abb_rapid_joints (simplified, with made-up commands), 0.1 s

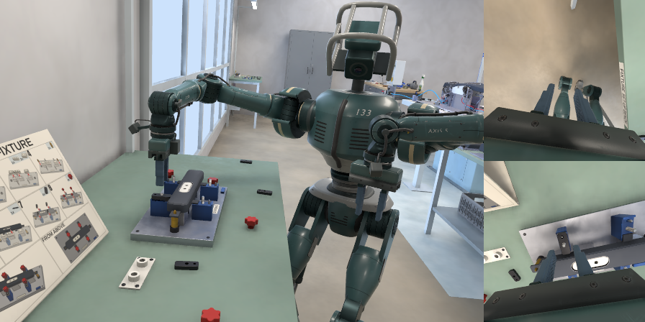R joints 109 41 -114 67 -72 85 80, 571 -323 127, 0 0 -100, -85 -53 0, 34. L joints 115 51 -109 123 104 -83 69, 369 190 123, 0 0 -100, 1 -100 0, 38. Torso joints 357. Base. Camera 1275 420 482, -79 -54 -28, -58 81 7
T_ROB_R: MoveAbsJ [108.8,40.7,-114.2,66.5,-72.5,85.4,79.9], v10, fine, tool0;
T_ROB_R: g_MoveTo 34.0;
T_ROB_L: MoveAbsJ [115.2,51.4,-109.0,123.2,103.7,-82.6,68.8], v10, fine, tool0;
T_ROB_L: g_MoveTo 38.0;
Set_torso [357.4];
Set_base [0.0,0.0,0.0];

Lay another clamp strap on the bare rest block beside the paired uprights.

T_ROB_R: MoveAbsJ [108.7,40.6,-114.2,66.3,-72.4,85.3,79.7], v20, fine, tool0;
T_ROB_L: MoveAbsJ [115.2,51.4,-109.0,123.1,103.7,-82.5,68.7], v20, fine, tool0;
Set_base [1.1,0.6,-0.8];
